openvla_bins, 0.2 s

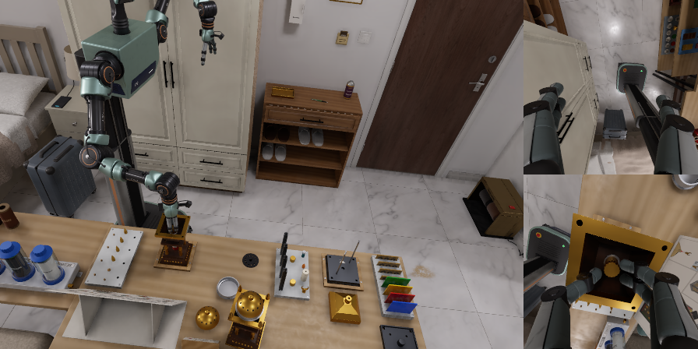R -370 209 1454, -9 74 67, 26 67 -70, 25, tips 0 -21 145, 12 21 146, -12 20 146. L -279 -613 1817, -9 73 67, -24 64 -73, 126, tips 0 75 145, 12 -74 147, -12 -74 147. Base. Camera 1377, 9 -73 -67

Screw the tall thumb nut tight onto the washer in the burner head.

128 128 128 135 70 75 50 128 128 128 128 128 128 128 128 128 128 128 128 128 128 128 255 128 128 128 128 128 128 128 128 128 128 128 128
